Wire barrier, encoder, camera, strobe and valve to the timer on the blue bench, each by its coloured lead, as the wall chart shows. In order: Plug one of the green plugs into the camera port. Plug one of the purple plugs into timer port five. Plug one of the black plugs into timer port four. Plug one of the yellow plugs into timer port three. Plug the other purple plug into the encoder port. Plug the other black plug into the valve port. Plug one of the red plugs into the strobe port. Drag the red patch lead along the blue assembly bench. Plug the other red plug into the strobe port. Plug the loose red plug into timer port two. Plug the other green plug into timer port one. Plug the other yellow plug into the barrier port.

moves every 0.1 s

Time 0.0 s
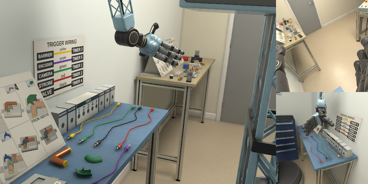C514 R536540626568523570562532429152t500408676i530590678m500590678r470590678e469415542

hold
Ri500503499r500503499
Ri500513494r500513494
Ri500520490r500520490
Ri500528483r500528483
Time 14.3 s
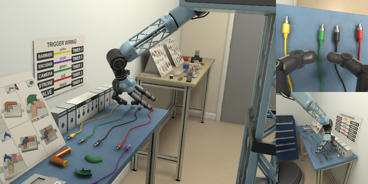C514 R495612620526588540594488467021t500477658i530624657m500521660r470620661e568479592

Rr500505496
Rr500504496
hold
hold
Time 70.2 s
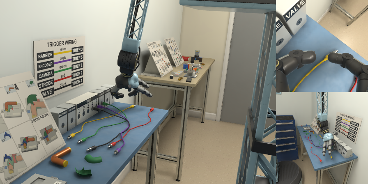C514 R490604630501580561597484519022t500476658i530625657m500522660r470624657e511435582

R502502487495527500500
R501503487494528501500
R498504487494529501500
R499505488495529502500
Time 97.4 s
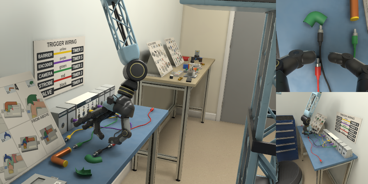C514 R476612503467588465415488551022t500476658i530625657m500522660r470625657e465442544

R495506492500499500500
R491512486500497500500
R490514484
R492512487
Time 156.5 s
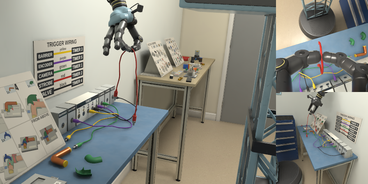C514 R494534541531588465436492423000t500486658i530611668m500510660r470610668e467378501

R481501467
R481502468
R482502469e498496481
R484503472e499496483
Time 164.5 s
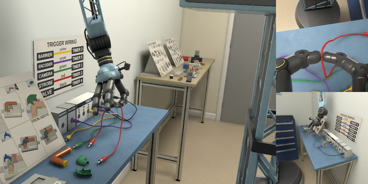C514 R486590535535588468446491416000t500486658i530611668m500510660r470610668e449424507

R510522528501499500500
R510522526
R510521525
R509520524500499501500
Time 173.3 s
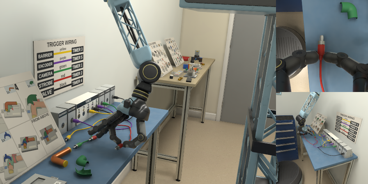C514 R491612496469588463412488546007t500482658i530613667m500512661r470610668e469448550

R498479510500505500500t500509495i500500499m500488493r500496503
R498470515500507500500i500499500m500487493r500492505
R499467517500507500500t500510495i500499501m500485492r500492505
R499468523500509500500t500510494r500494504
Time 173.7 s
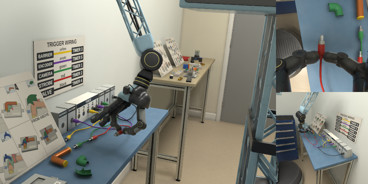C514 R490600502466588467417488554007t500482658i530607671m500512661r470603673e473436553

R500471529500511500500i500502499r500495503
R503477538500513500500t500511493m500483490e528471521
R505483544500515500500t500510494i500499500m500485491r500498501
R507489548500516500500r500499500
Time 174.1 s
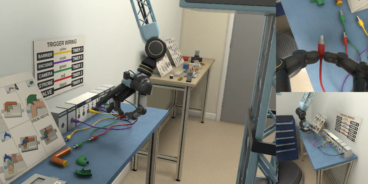C514 R491591518460588474429488569007t500482658i530608670m500512661r470599675e484423561

R508493549500516500500i500498501m500485492r500499500
R508495551500516500500t500512493i500494503m500482490r500498500
R508496551500517500500t500511494i500493504m500484491r500497501
R508496552501517500500i500494503r500496501e531489517
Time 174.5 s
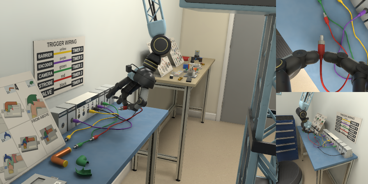C514 R494589539455588484447488584007t500482658i530602673m500512661r470596675e499418572

R508496552501517500500t500513492i500495503m500481488r500498501e528488514
R508497553501517500500t500514491i500496502m500478486
R507497554501518500500t500515490m500477485
R506498555500518500500i500499500m500476484r500501500
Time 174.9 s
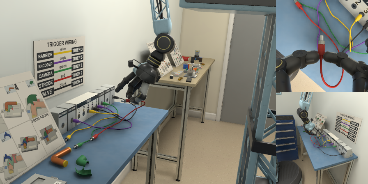C514 R497588561453588496468488594007t500483658i530598675m500512661r470595676e511413578

R504500555500517500500t500516489r500502499
R503503555501517500500m500475483r500503499
R502505555501517500500t500517489i500501499e516501507
R500506554501516500500t500517488m500474482
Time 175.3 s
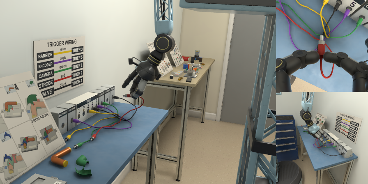C514 R497590583453588506491488599007t500483658i530598675m500513661r470598675e522412582

R498507553501515500500
R497509552500515499500t500518488m500473481r500499500
R497510552500515499500t500518487i500499501m500472480
R494511550501515500500
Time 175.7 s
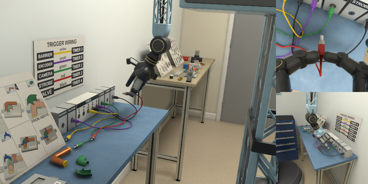C514 R496593605456589515512489599007t500483658i530598675m500513661r470597675e528416585

R491514547501514500500t500519487i500498501m500471479r500499501e498517504
R485519540501511500500
R479523534501509499500i500498501r500498501
R476525525501507499500
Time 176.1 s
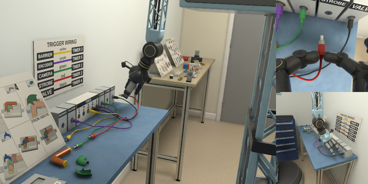C514 R490602621460589522527489596007t500483658i530596676m500513661r470596676e528424587

R475525519501506500500
R477523512501505500500
R480521507501504500500
R487513503
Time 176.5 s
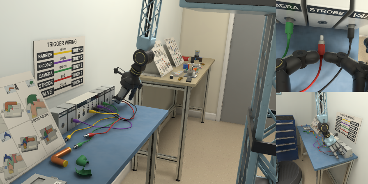C514 R481611626461589525533488594007t500483658i530596676m500513661r470595676e523435587

R494505500501501500500
Ri500498500m500472480r500499500
Rt500516489i500496501m500477485r500496501
R500500500t500512492i500494502m500482489r500494502
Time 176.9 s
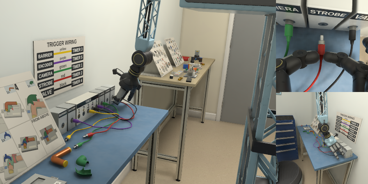C514 R480611626461589525533488593007t500483658i530592677m500513661r470592677e520436586

Ri500512494m500483490r500513494
Ri500518491r500518491
Ri500518490r500518490
Ri500517489r500517489
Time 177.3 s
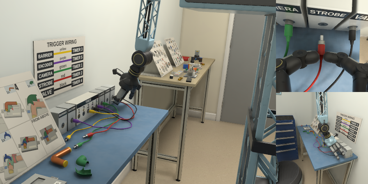C514 R480611626461589526533488593007t500483658i530609668m500513661r470610668e520436586

Ri500515489r500516488
Ri500512491r500514489
Ri500508493
Ri500506495r500506494
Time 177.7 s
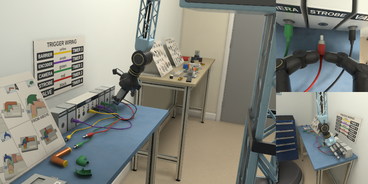C514 R480611626461589526533488593007t500483658i530623657m500513661r470625657e520436586

hold
hold
hold
R494501502501500502500
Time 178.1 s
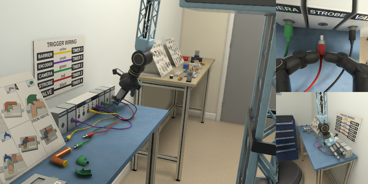C514 R480611626461588526533488593007t500483658i530627655m500513661r470622659e520436586

R489501505501501505500
R488501505501501504500
R491500504
R492500503
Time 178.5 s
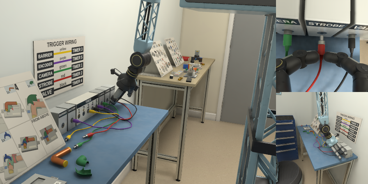C514 R476611628458586527535488593007t500483658i530627655m500513661r470622659e521439587

R493500502
R495500502501500502500
R496500502502499504500
R496501501503498509500e509511504
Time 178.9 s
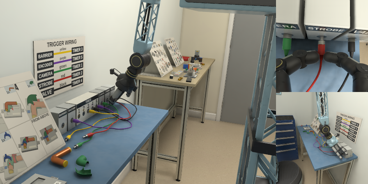C514 R474612629455585528534488593007t500483658i530627655m500513661r470622659e521440587

R496501501505498513500e517517507
R497501500506498516500
R497500501506498516500
R494500502504499511500
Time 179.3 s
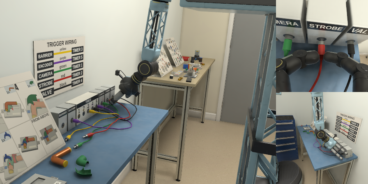C514 R474612629438572532534488593007t500483658i530627655m500513661r470622659e530447590

R491499503
R488498503
R487498504
R489499504r500506495
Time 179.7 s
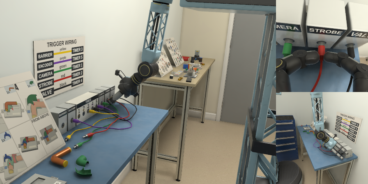C514 R472611629437570533535488593007t500483657i530627655m500513661r470622659e531449591

R492500503
Rr500503497
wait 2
R497501502t500506497m500491496
R500502500t500500501m500499500
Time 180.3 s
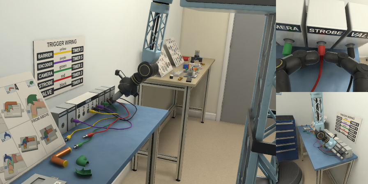C514 R472611629437570533535488593007t500483657i530627655m500513661r470627655e531449591

R502502499t500499500m500501500
R503499499
R505492498503500499500t500498499m500501500
R507483496505499498500t500498500m500502500
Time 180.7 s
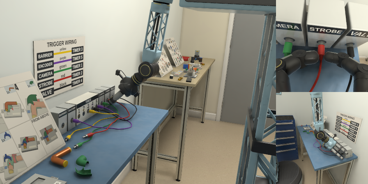C514 R473610629437570534535486593009t500482658i530627655m500514661r470627655e531448591

R505475489503493497500t500495500m500506500
R502471482501487497500t500494500i500499501m500508499r500499501
R500475472499482497500t500496500
R498481462498479496500m500503500r500499501e498475497
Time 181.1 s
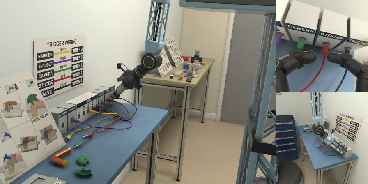C514 R474600622435571527520482596021t500477657i530626656m500521660r470626656e531436590

R497488455498478496500i500499501m500501500r500499501e492479495
R497493451498478496500e490485495
R499498449498479496500
R499499449499479496500
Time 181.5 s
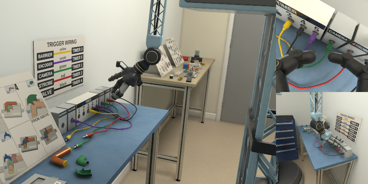C514 R473597603434575506490483598023t500476657i530625656m500522660r470625656e527429588

R498501448499479496500
R498501447499479495500
R498501447500479495500
R499500447500478496500
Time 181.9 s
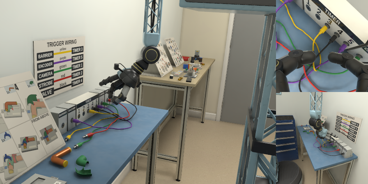C514 R473597582440579489462484591023t500476657i530625656m500522660r470625657e519426584

R498500446500478496500
R498500447501478496500
R498502446501478495500
R499503447502478495500
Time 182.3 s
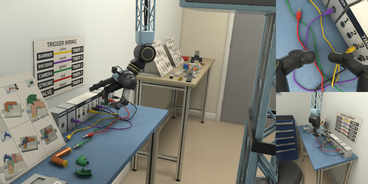C514 R473597560450582474436485576023t500476657i530625656m500522660r470625657e507424578

R498504448502479496500
R499505450502479496500
R498508454502479497500
R497510459502480497500
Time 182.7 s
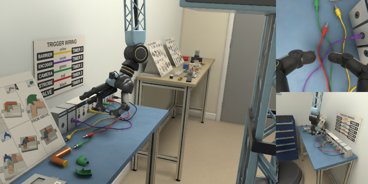C514 R473599540463585464416486553023t500476657i530625656m500522660r470625657e494424570

R496513468502482497500
R496513478502484497500
R497509489502490499500
R499503496
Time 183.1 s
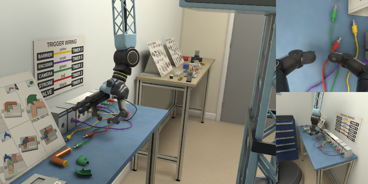C514 R471604530474588459407488534023t500476657i530625656m500522660r470625657e484428563

R501500500500500500500
hold
hold
hold
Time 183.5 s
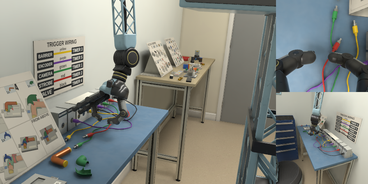C514 R471604530474588459407488533023t500476657i530625656m500522660r470625657e484428563

hold
R502496491498500495500
R504492482496500489500
R504490474495500486500
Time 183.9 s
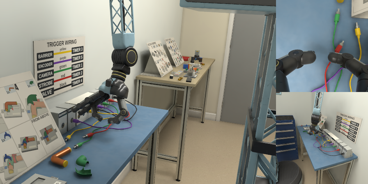C514 R473603527480588457406495534023t500476657i530625656m500522660r470625657e480426558

R505490472495500485500
R507492471494500483500
R507497472494500483500
R505509479496499487500e472516465
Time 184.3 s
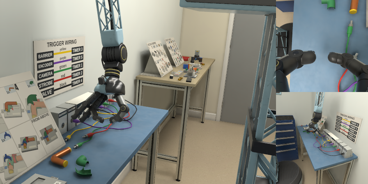C514 R475600515498587450408518534023t500476657i530625656m500522660r470625657e464424540

R503519489498499493500e485524484
R505522496
R507518497
R511510495500500500500
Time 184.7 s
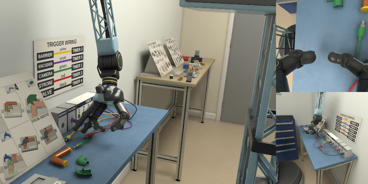C514 R478607512504586449409524533023t500476657i530625656m500522660r470625657e461433536

R514503494
R517500494
R518500493
R519500492e510502514
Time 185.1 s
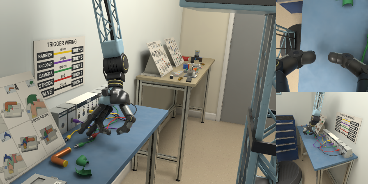C514 R484608510504586449409524533023t500476657i530625656m500522660r470625656e463434540

R521500492
R523501494
R525501495
R526501496
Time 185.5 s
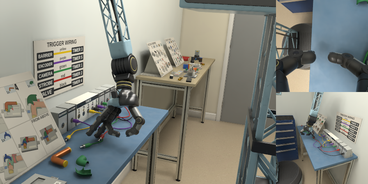C514 R493609507504586449409524533023t500476657i530625656m500522660r470625656e467435546

R527501496e516506520
R526501497e516504520
R523500497r500499501e515505517
R515500499
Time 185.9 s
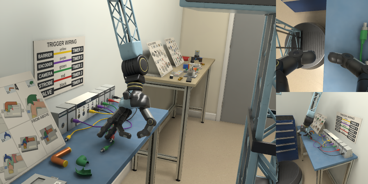C514 R503609506504586449409524533023t500476657i530625656m500522660r470625656e474437555

hold
hold
hold
hold
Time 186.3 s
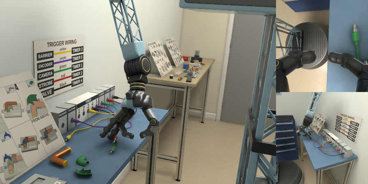C514 R505609506504586449409524533023t500476657i530625656m500522660r470625657e475437555

hold
Rr500500499
hold
R497495502501499503500r500500499
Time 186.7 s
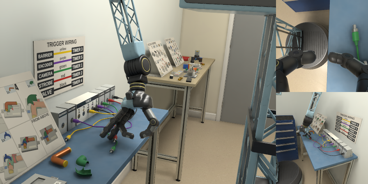C514 R505609506504586449409524533023t500476657i530625656m500522660r470624657e475437555

R492485507503496508500r500501500
R486482516504494512500r500500501
R482486525504493514500r500500501
R480495531504493514500
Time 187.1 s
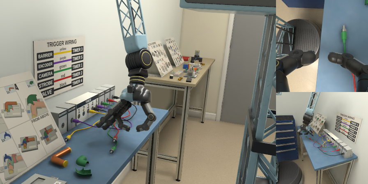C514 R500604511495588453404509527023t500476657i530625656m500522660r470625657e483430562

R478500534503494513500e520494516
R478504534502495511500e513500511
R479506533501496509500e509503508
R480508528501497506500
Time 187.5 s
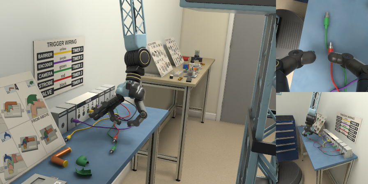C514 R490604525485588455402493519023t500476657i530625656m500522660r470625657e488428567

R483507524501498505500
R487505518501499504500
hold
hold
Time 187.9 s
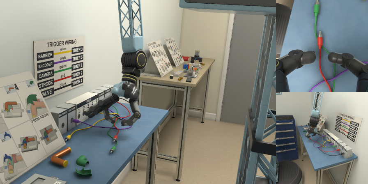C514 R485607532482587455402488517023t500476657i530625656m500522660r470625657e488430567

R500500500
hold
hold
hold
